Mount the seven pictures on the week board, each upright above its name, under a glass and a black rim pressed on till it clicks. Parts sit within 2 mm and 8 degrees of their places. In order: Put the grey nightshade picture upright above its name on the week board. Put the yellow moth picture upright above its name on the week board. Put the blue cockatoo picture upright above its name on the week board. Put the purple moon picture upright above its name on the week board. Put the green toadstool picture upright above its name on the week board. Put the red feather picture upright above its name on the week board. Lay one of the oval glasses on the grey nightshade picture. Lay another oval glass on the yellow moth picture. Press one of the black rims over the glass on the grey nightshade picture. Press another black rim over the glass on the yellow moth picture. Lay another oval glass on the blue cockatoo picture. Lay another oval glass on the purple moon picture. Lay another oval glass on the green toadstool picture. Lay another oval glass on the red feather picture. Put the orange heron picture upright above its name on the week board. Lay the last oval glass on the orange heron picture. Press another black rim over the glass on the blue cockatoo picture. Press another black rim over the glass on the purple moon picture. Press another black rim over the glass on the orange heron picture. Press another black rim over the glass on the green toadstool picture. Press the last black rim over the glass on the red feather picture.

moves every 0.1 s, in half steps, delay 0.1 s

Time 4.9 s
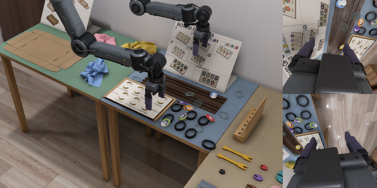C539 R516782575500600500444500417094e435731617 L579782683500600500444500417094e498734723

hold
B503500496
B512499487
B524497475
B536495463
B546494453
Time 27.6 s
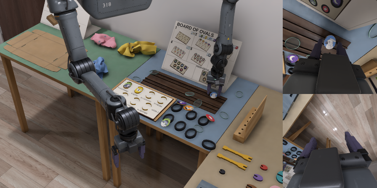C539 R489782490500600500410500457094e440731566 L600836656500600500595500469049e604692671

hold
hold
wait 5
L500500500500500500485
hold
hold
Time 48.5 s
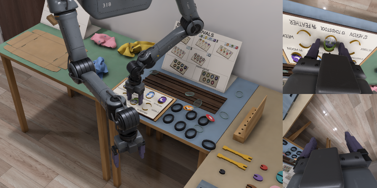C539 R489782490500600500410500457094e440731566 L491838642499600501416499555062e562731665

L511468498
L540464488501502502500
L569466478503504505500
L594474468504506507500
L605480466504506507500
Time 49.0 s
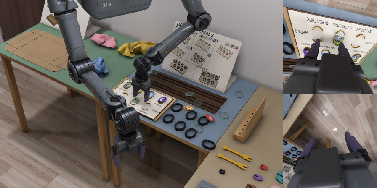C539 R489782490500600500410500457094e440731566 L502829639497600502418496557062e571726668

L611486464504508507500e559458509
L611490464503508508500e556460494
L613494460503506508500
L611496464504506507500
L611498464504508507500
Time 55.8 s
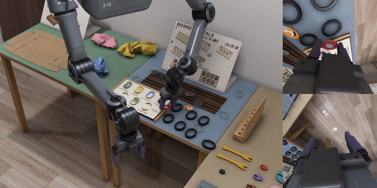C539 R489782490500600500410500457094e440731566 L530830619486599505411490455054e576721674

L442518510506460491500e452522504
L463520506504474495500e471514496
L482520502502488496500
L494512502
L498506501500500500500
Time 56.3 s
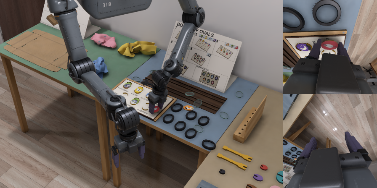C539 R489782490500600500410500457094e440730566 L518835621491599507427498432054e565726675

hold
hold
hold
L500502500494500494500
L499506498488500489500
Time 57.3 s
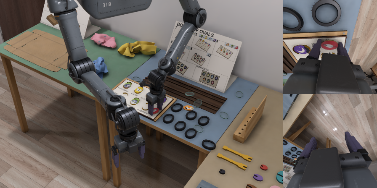C539 R489782490500600500410500457094e440730566 L518838621498600499427498432054e566726674

hold
hold
L500500500498500501510
L500500500498500501508
hold
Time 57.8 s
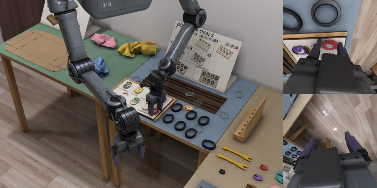C539 R489782490500600500410500457094e440730566 L518838621498600499427498432054e566726674

hold
L501500502
L500488500
L500474500502502499500
L500478500502510499500
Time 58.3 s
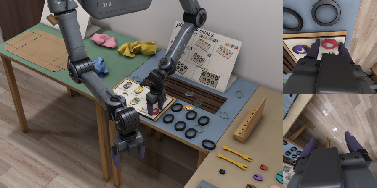C539 R489782490500600500410500457094e440730566 L518836621498600499426498432062e566726675

L500488500500522500500
L500492500500540500500
L500494500500554500500
L500496500499562498500e529496464
L499498503499566498500
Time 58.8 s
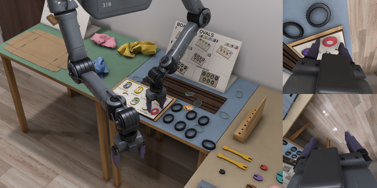C539 R489782490500600500410500457094e440730566 L518833621499600499408498462062e571724672

L500498500502566499500
L498498501502566499500
L498498501500568500500
L499498503500566500500e521496459
L500500500500558500500
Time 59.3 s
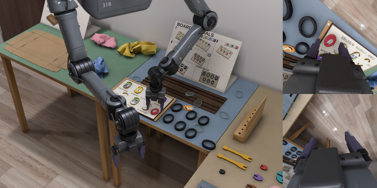C539 R489782490500600500410500457094e440730566 L518833621500600500403500525062e577723662

L500500500502548499500
L498502501502532499500
L498504501500516500500
L498504501500506500500
L500502500500502500500
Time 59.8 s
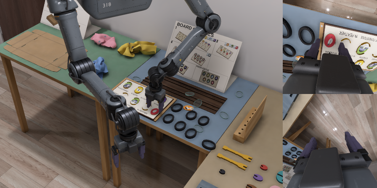C539 R489782490500600500410500457094e440731566 L518833622500600500417500555062e580723655

hold
hold
L500500500500500500486
hold
hold
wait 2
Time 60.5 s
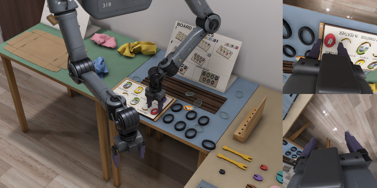C539 R489782490500600500410500457094e440731566 L518833622500600500417500556049e580723655

hold
hold
L500510500
L500520500500502500500
L499524498
L500520500500502500500
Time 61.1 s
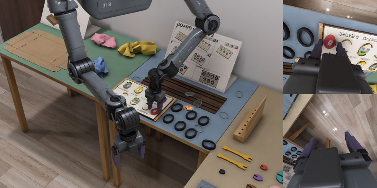C539 R489782490500600500410500457094e440731566 L518836621500600500417500556048e579724654

L500512500
hold
hold
L500500500
L500500500500500500486
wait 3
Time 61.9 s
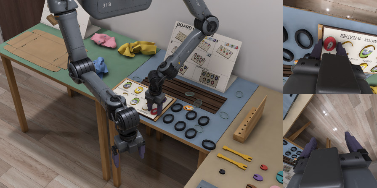C539 R489782490500600500410500457094e440731566 L518838621500600500418500557048e578724653

hold
hold
L500498500
L500482500500500500494
L497466502
L480456521
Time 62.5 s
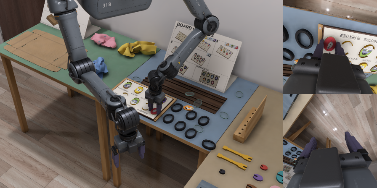C539 R489782490500600500410500457094e440731566 L517837621500600500418500557039e578724654

L462456537500498500500e504494514
L452486544e491504504
L458518538500498500500e478516496
L472530523
L490526509
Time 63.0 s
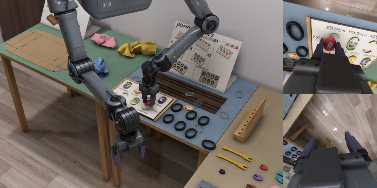C539 R489783490500600500410500457094e440731566 L508831630500600500417500556039e577724656

L498516501
L501508502
L501504502
hold
hold
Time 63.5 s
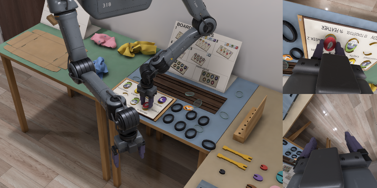C539 R489782490500600500410500457094e440731566 L507835631500600500417500556039e575726655

L499506498501500502500
L499512498
L500514500
L500512500
L500508500
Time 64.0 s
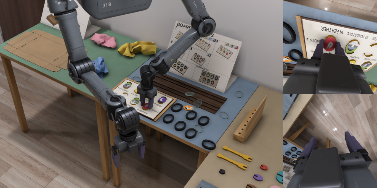C539 R489782490500600500410500457094e440731566 L507837631499600501417499556039e574726655

hold
hold
L500500500500500500510
L500502500500500500509
hold
hold
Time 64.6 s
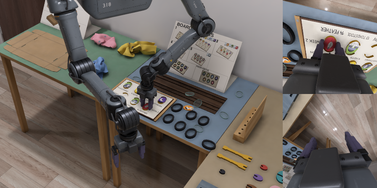C539 R489782490500600500410500457094e440731566 L507838631499600500417499556040e574727655

hold
hold
L502492499
L502476499
L499466513500492500500
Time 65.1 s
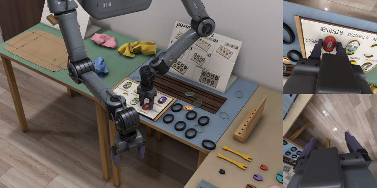C539 R489782490500600500410500457094e440731566 L507838631499600500417499556048e574726655

L493468533500478500500
L486474562502462499500
L478480589502446499500e501490545
L474484609500434500500
L473490614500428500500
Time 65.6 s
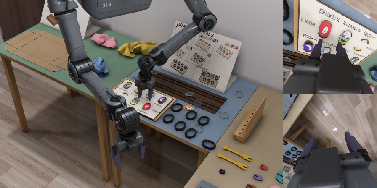C539 R489782490500600500410500457094e440731566 L504830644500600501405499531048e576724664

L474496619499426498500
L473500617499426498500e464498561
L473502614499428498500e459496561
L476508610499432498500e453494563
L478512599500440500500e454492557
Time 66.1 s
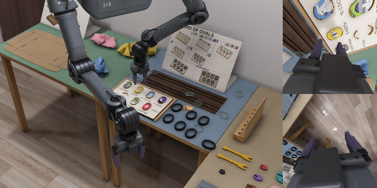C539 R489782490500600500410500457094e440730566 L497829676500600500408500462048e568722681

L481516580500450500500e459492547
L489518556499464498500
L492520532500480500500
L497516514500492500500
L501508502
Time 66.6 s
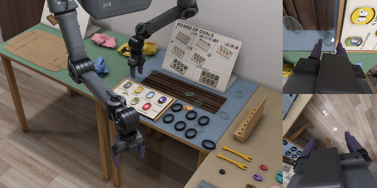C539 R489782490500600500410500457094e440731566 L492833695500600500431500428048e558721692

hold
hold
L500500500
L504500499498498497510
L511500498493496490500
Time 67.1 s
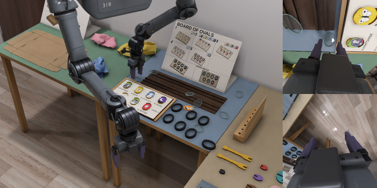C539 R489782490500600500410500457094e440731566 L493834696500600500432500427048e557721692

L518504498487492480500
L528506495477486470500
L532504493473484467500
L530504494473486467500
L525504495479490473500
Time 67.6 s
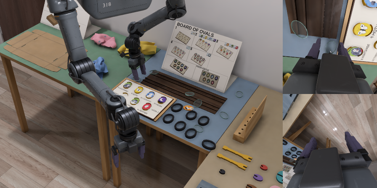C539 R489782490500600500410500457094e440731566 L499835695524596484440501420058e544723694

L517502496486494483500
L512502497492496491500
hold
hold
L500504500
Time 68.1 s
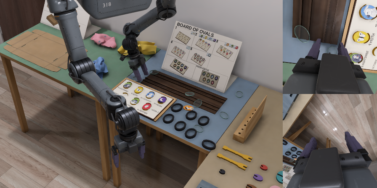C539 R489782490500600500410500457094e440731566 L503836694535591476444500417058e531724695

L500510500
L500514500
L500514500
L501510502
L501508502
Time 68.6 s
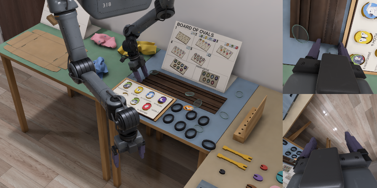C539 R489782490500600500410500457094e440731566 L503839694535591476444500417058e529724694

hold
L498502501
L498500504
L496500508e498502497
L496500512
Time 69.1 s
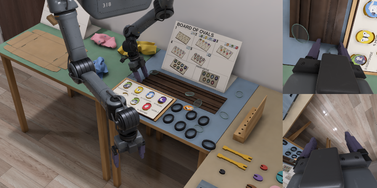C539 R489782490500600500410500457094e440731566 L502840695535591476444500417058e528724694

L496500512
L496500515
L496500515
L497500514
L496500512
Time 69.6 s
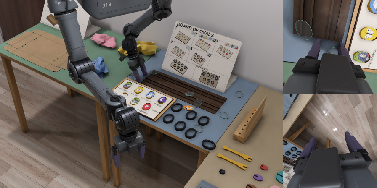C539 R489782490500600500410500457094e440731566 L501840698535591476444500417058e525724695

L497500507
L499500506
L499496503
L499492503
L497486502504500502500
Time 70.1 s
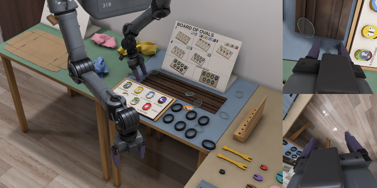C539 R489782490500600500410500457094e440731566 L501839700535591476444500417058e524723695

L491480501506500508500
L482480502512500518500
L472482505519500528500
L466488503523500535500e599494493
L463494503525500537500e590492487
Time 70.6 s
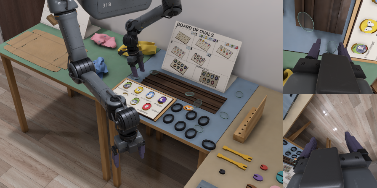C539 R489782490500600500410500457094e440731566 L496834701519597487444500417058e539722697

L472500502520500530500e563492489
L481504503513500520500
hold
L497500499501500504500
hold
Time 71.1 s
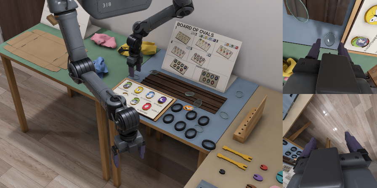C539 R489782490500600500410500457094e440731566 L490834702501600500444500417058e553721695

hold
L500502500500500500490
hold
hold
hold
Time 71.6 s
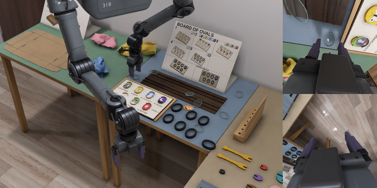C539 R489782490500600500410500457094e440731566 L490834701500600500444500417058e553720695

hold
hold
L500502500
L501514502500502500500
L503528501
L502532499500502500500
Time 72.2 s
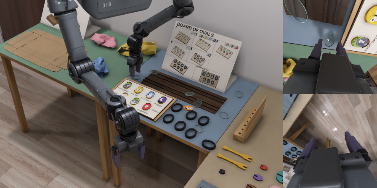C539 R489782490500600500410500457094e440731566 L491836702500600500443500418048e553721695

L500528500
L500516500
hold
hold
L500500500500500500486
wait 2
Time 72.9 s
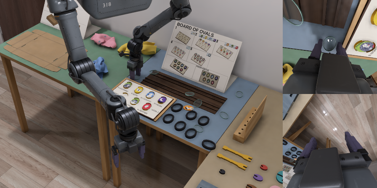C539 R489782490500600500410500457094e440731566 L491841701500600500443500418048e550722694

hold
hold
hold
L500492500
L500478500500500500494
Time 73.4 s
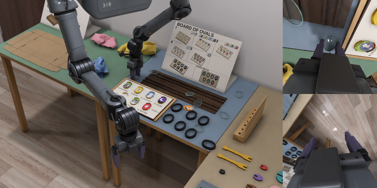C539 R489782490500600500410500457094e440731566 L491841701500600500443500418039e550722694

L499468498500506500500
L497464492500516500500e523498494
L493466483500530500500e522504483
L489470473500546500500e518510476
L484476470500558500500e512516468
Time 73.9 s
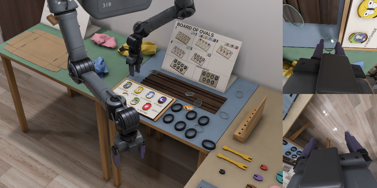C539 R489782490500600500410500457094e440731566 L489832699500600500429500429039e555722693

L484482465500564500500e508520461
L484488462500566500500e504522456
L483494463500568500500e502522453
L483498463500568500500e501522451
L483500463500568500500e499522448
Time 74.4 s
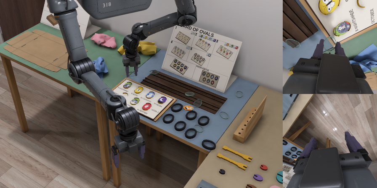C539 R489782490500600500410500457094e440731566 L485829689500600500401500484039e557727682

L483504463500568500500e499520448
L483508463503568501500e497518449
L486514468503560501500e496514455
L489518473500550500500
L492520481500534500500
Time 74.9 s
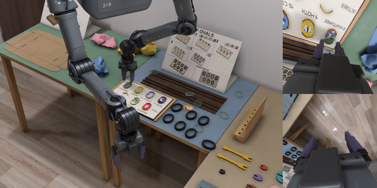C539 R489782490500600500410500457094e440731566 L481831680500600500410500544039e556732668

L496520491500518500500
L498518497500508500500
L497510499
L499504498
hold
